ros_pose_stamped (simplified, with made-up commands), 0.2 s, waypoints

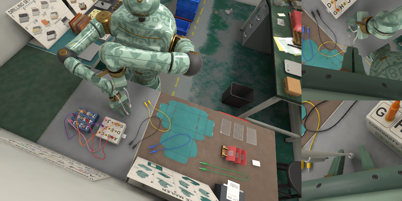R 492 60 39, 25 58 -77, 83 -54 -13, 34. L 477 52 318, 0 0 -100, -77 -64 0, 2. Base. Camera 761 273 875, -44 -11 -89, -36 93 6
right_pose: {position: {x: 0.4918, y: 0.0604, z: 0.0386}, orientation: {x: -0.837, y: -0.431, z: -0.261, w: 0.212}}
right_gripper: {position: 0.0336}
left_pose: {position: {x: 0.4768, y: 0.0525, z: 0.3182}, orientation: {x: 0.905, y: -0.425, z: -0.002, w: 0.001}}
left_gripper: {position: 0.0018}
base: {forward: 0.0000, left: 0.0000, turn_left: 0.000}

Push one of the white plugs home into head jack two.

right_pose: {position: {x: 0.4919, y: 0.0603, z: 0.0387}, orientation: {x: -0.837, y: -0.431, z: -0.261, w: 0.212}}
left_pose: {position: {x: 0.4768, y: 0.0524, z: 0.3183}, orientation: {x: 0.905, y: -0.425, z: -0.002, w: 0.001}}
left_gripper: {position: 0.0000}
base: {forward: 0.0000, left: 0.0002, turn_left: 0.000}
